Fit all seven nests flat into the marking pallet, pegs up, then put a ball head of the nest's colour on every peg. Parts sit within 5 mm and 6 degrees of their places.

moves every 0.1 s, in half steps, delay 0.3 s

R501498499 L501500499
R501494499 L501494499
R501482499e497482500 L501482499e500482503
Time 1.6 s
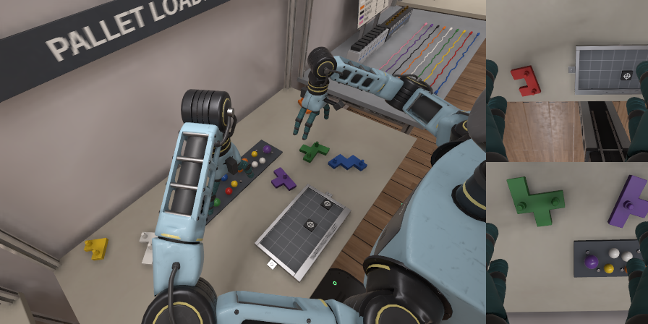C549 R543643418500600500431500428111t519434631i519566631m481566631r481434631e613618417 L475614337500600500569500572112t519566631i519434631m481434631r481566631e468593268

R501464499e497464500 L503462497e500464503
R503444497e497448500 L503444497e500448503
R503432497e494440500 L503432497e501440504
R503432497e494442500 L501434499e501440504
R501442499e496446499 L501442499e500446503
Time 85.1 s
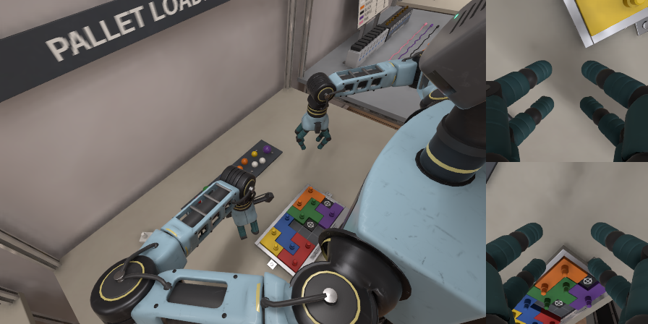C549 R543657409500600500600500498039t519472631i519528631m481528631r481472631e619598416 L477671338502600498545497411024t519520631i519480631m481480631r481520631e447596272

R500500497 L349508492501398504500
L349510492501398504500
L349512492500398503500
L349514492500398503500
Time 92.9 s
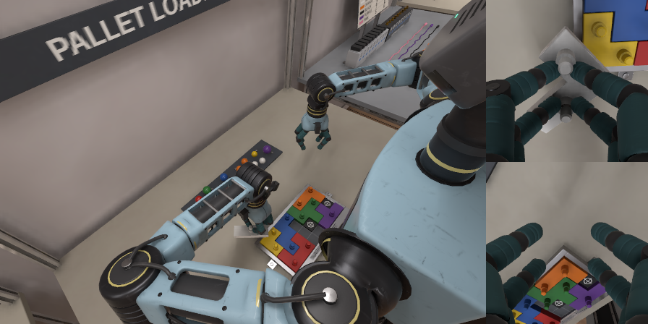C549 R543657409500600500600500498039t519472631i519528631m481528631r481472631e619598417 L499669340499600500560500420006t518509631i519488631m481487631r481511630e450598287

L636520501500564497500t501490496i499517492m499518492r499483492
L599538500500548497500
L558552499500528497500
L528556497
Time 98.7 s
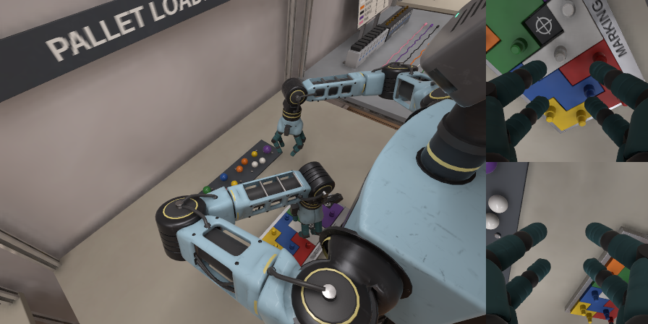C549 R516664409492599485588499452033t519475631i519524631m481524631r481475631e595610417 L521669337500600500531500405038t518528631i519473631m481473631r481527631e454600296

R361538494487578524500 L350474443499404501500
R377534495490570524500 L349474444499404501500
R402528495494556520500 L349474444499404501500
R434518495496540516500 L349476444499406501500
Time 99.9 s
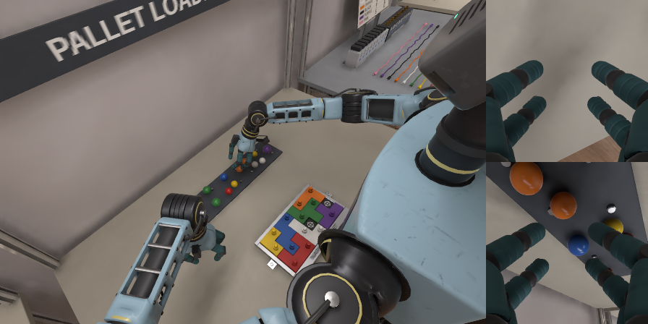C549 R475676409460591488528500404035t519474631i519525631m481525631r481475631e573620408 L455657314501600500599499517040t518528631i519472631m481472631r481528631e452588239

hold
hold
hold
hold
R504498501 L504498501
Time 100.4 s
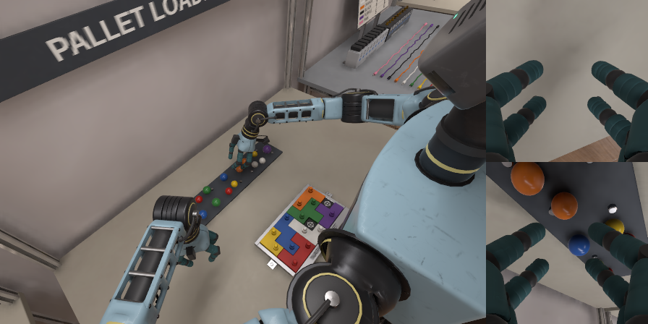C549 R475676409459591488528500404035t519474631i519525631m481525631r481475631e573620408 L454657314500600500598500520040t518528631i519472631m481472631r481528631e452588238

hold
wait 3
R500514500
R497528500
R493542499
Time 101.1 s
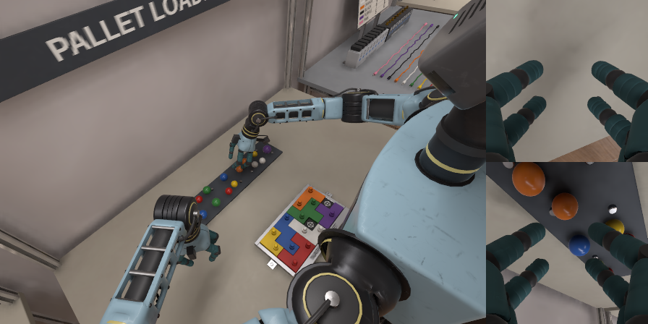C549 R475676409459591488528500404035t519474631i519525631m481525631r481475631e574620408 L454657314500600500598500520040t518528631i519472631m481472631r481528631e452588239

R492546497
R492542497
R496534496
R499520499
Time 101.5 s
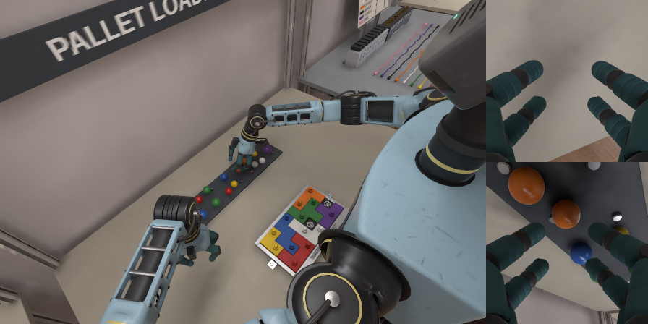C549 R474682409460591488528499404035t519474631i519525631m481525631r481475631e572622406 L454657314500600500598500520040t518528631i519472631m481472631r481528631e452588239

R501510499
hold
Rt500505500i500495500m500495500r500505500
hold
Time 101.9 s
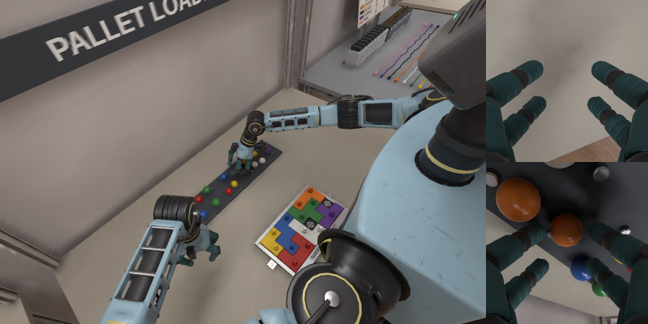C549 R473686409460591488528500404035t519474631i519525631m481525631r481475631e570623405 L454657314500600500598500520040t518528631i519472631m481472631r481528631e452588239

Rt500505500m500495500
Rt500505500i500495500m500495500r500505500
Rt500505500i500495500m500495500r500505500
Rt500501500i500501500m500495500
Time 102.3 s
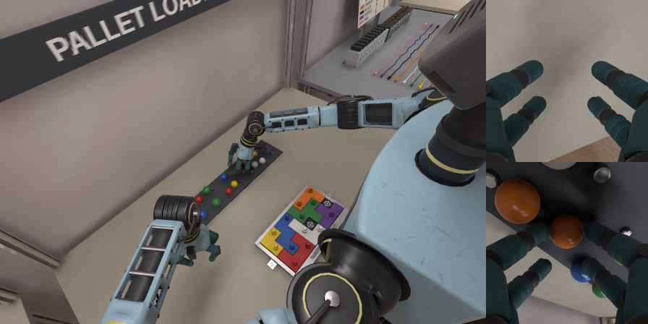C549 R473686409459591488528500404026t519479631i519521631m481521631r481479631e570623405 L454657314500600500598500520040t518528631i519472631m481472631r481528631e452588239

Rt500499500m500495500r500505500
Ri500500499m500495500r500505500
Rm500495500
Rm500495500r500505500
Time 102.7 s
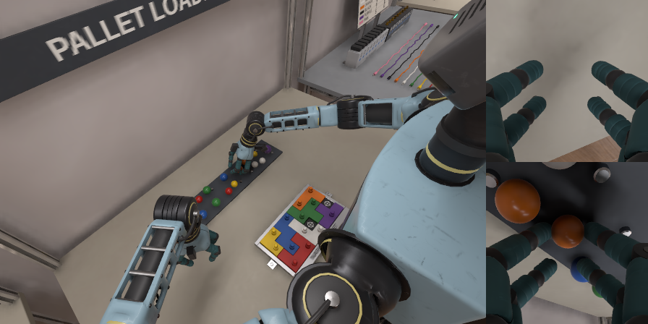C549 R473686409459591488528500404026t519480632i519522631m481516631r481484631e570623405 L454657314500600500598500520040t518528631i519472631m481472631r481528631e452588239

Rm500495500r500505500
Rm500495500r500505500
Rm500495500r500505500
Rm500495500r500505500
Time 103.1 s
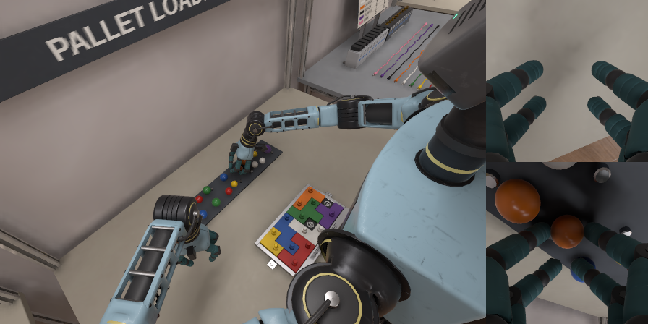C549 R473686409459591488528500404026t519479632i519522631m481510631r481489631e570623405 L454657314500600500598500520040t518528631i519472631m481472631r481528631e452588239

Rt500503499i500499500m500498499r500501500
Rt500506498i500493499m500494497r500506497
Rt500510497i500488497m500489494r500511494
Rt500510497i500485495m500486493r500513493
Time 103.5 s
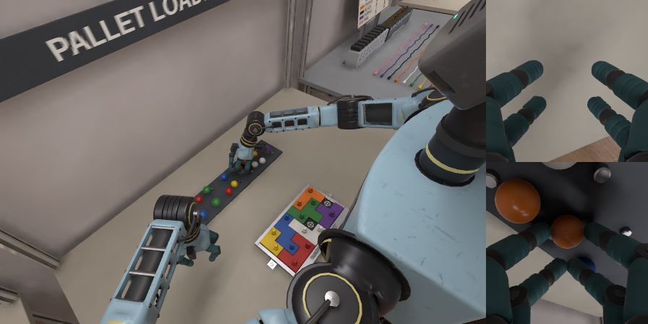C549 R473686409459591488528500404026t519479632i519522631m481507632r481493631e570623405 L454657314500600500598500520040t518528631i519472631m481472631r481528631e452588239

Ri500485495
R503486500t500509497i500484495r500513494
R503462500
R510434493500494500500
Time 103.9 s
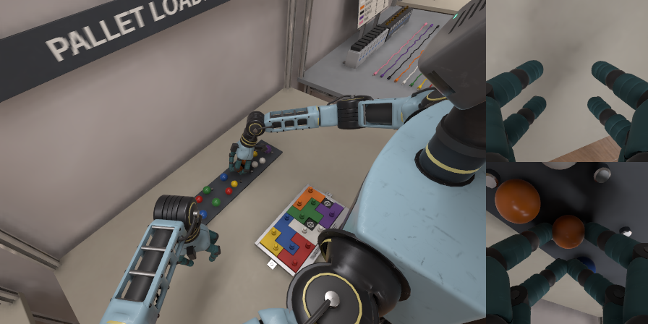C549 R473686409459591488528500404022t519482631i519520631m481505630r481494630e570623405 L454657314500600500598500520040t518528631i519472631m481472631r481528631e452588239

R526412480500484500500
R554416458500466500500
R589440431500442500500
R616468410500424500500
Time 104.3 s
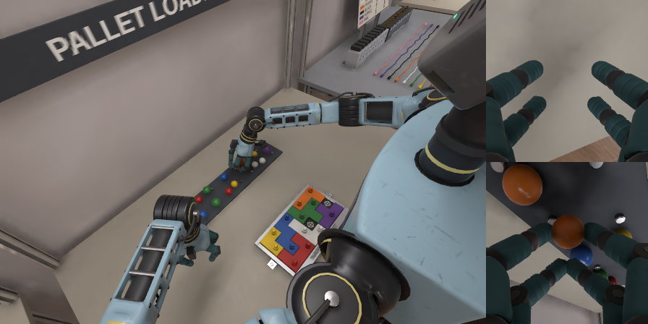C549 R473680408459591487530500405022t519482631i519520631m481505630r481494630e571622406 L454657314500600500598500520040t518528631i519472631m481472631r481528631e452588239

R632486397499414499500
R638492392499410499500
R639496390497408497500
R639496390497406497500
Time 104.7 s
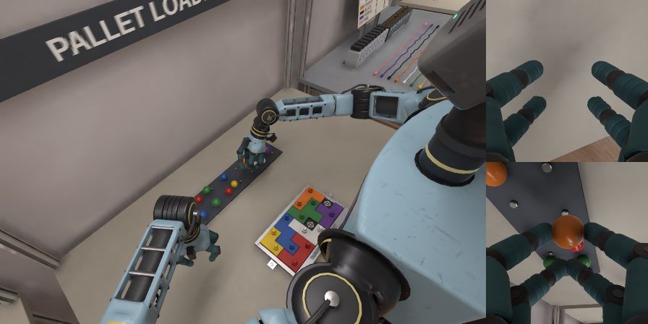C549 R489670395466591475562502422022t519482631i519520631m481505630r481494630e585619412 L454657314500600500598500520040t518528631i519472631m481472631r481528631e452588239

R638496389497406497500
R631498396497410497500
R619506404497420497500
R592520425497438497500
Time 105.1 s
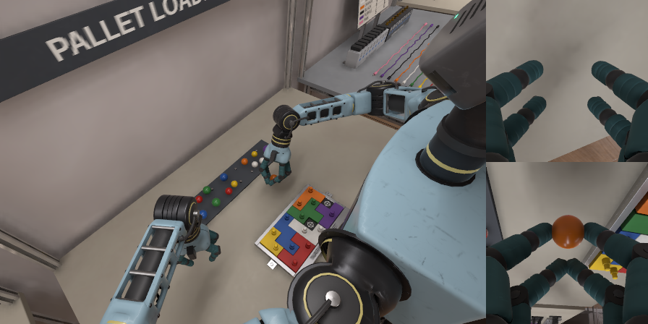C549 R511670376483591462593501462022t519482631i519520631m481505630r481494630e596618414 L454657314500600500598500520040t518528631i519472631m481472631r481528631e452588239

R558538454497460497500
R530540476
R511528492
R506514497 L503500500
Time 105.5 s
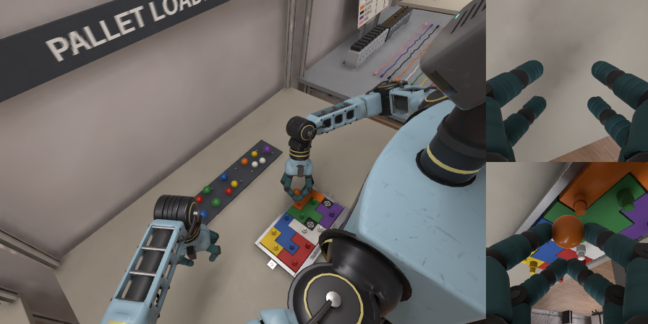C549 R527671364498591458600501496022t519482631i519520631m481505630r481494630e599618413 L454657314500600500598500520040t518528631i519472631m481472631r481528631e452588239

hold
hold
hold
hold
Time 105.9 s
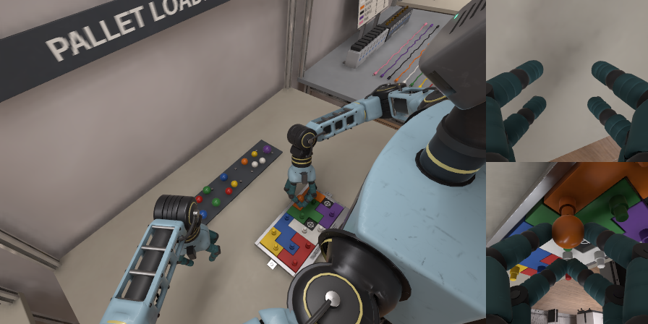C549 R529676362501591457600500502022t519482631i519520631m481505630r481494630e600620412 L454657314500600500598500520040t518528631i519472631m481472631r481528631e452588239

R500502500
R500506500
R500510500
R501512499
R501512499
R501512499
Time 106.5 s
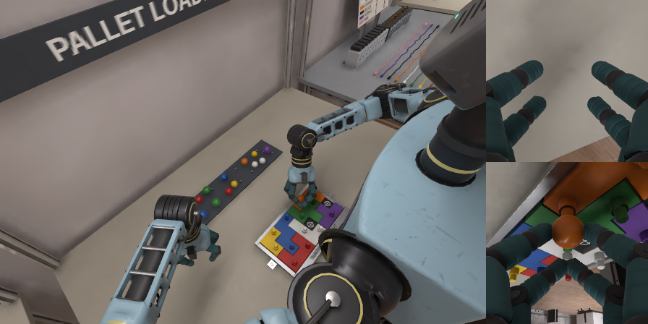C549 R529677362501591458600500502022t519482631i519520631m481505630r481494630e599620412 L454657314500600500598500520040t518528631i519472631m481472631r481528631e452588239

R503510500
R503510500
hold
hold
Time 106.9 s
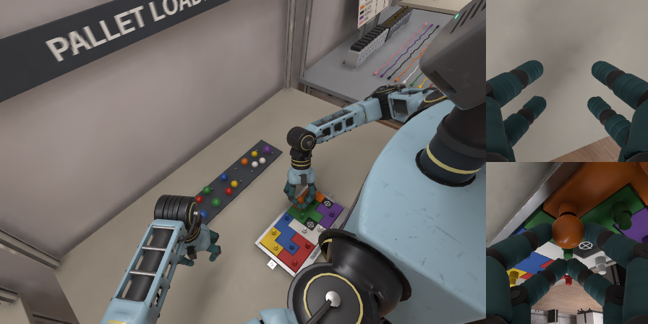C549 R529679362501590457600500502022t519482631i519520631m481505630r481494630e599621412 L454657314500600500598500520040t518528631i519472631m481472631r481528631e452588239

hold
Rt500504499i500492497m500493497r500506497
Rt500501500i500501500m500499500r500499500
Rt500498500i500502500m500502500r500498500
R501502499t500496500i500504500m500504500r500496500
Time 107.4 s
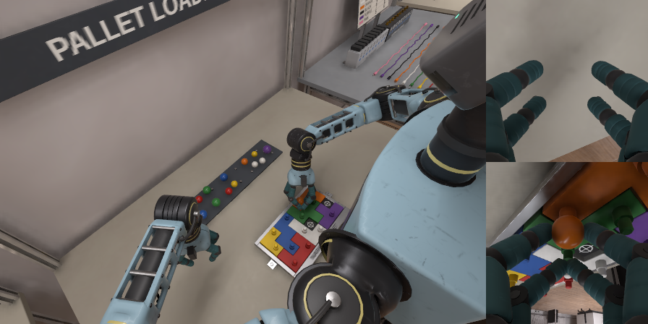C549 R529680362501591458600500502023t519481631i519521631m481506631r481493631e599621412 L454657314500600500598500520040t518528631i519472631m481472631r481528631e452588239

Rt500490500i500509500m500516500r500485500
Rt500490500i500509500m500518500r500484500
Rt500496500i500504500r500486500
Rt500501500i500498500
R503488500t500503500i500496500
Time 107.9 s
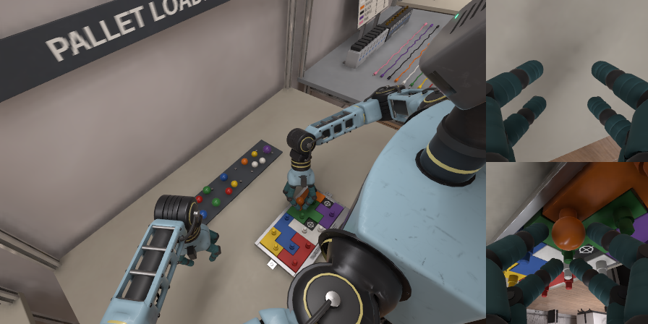C549 R529680362501591458600500502038t519473631i519528631m481517631r481482631e599621411 L454657314500600500598500520040t518528631i519472631m481472631r481528631e452588239

R503466500
R490444507500506500500t500499500i500501500m500503500r500497500
R467430518500518500500i500501500
R436442535500536500500
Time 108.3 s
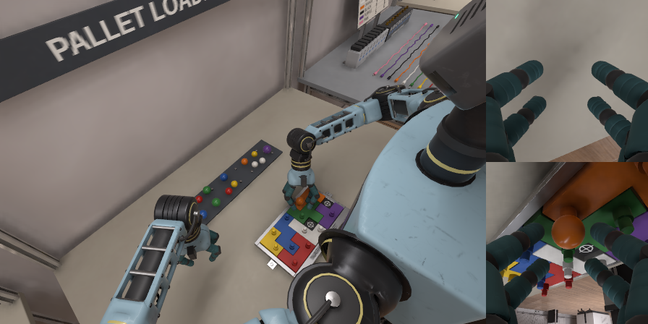C549 R529678362501591458600500502036t519474631i519526631m481525631r481475631e599621412 L454657314500600500598500520040t518528631i519472631m481472631r481528631e452588239

R402466552500556500500
R377490566500570500500
R362504571499576501500
R358510573500580503500
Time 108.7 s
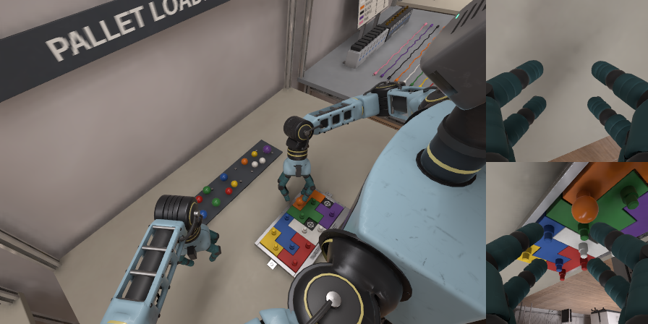C549 R520669367494591458599499486038t519473631i519527631m481527631r481473631e596619413 L454657314500600500598500520040t518528631i519472631m481472631r481528631e452588239

R357514574501580501500
R358516576503582503500
R358518576503582503500
R361518573503580503500
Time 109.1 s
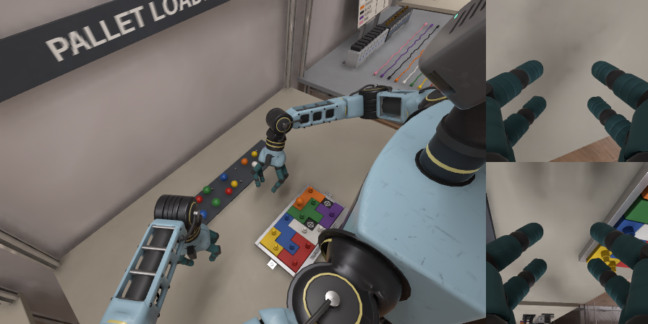C549 R497670380478590463584499445038t519473631i519527631m481527631r481473631e585621411 L454657314500600500598500520040t518528631i519472631m481472631r481528631e452588239

R364520570503578503500
R381518562503568503500
R406514548504554501500
R440510531504538501500
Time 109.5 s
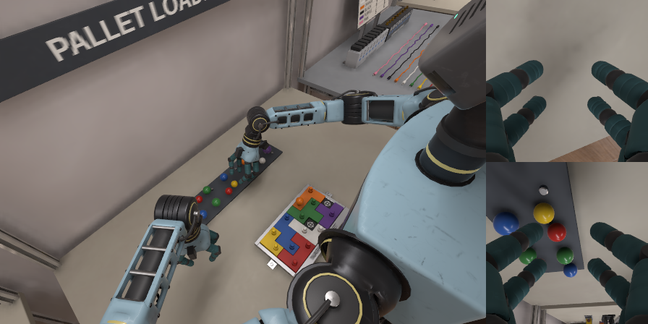C549 R473674392465591477552498415038t519473631i519527631m481528631r481473631e569621406 L454657314500600500598500520040t518528631i519472631m481472631r481528631e452588239

R469504517
hold
hold
hold
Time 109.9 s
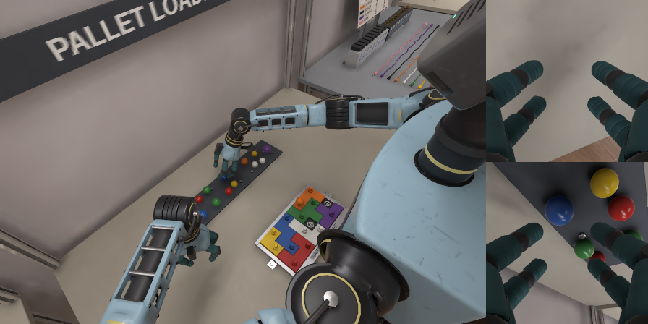C549 R460676399460591487530499405038t519473631i519527631m481528631r481473631e559619401 L454657314500600500598500520040t518528631i519472631m481472631r481528631e452588239

hold
R499512499
R494526500
R493540499
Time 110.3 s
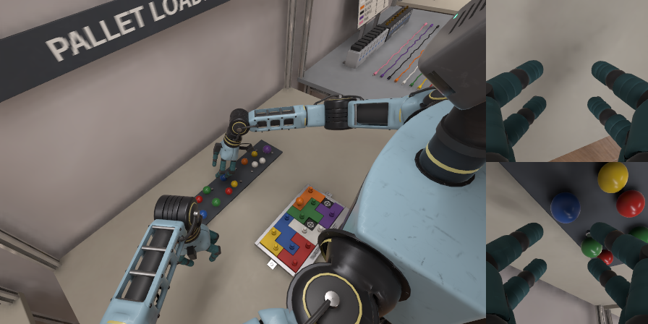C549 R460676400460591488528500404038t519473631i519527631m481528631r481473631e558619400 L454657314500600500598500520040t518528631i519472631m481472631r481528631e452588239

R492546497
R494542497
R494534497 L503498500
R499520499
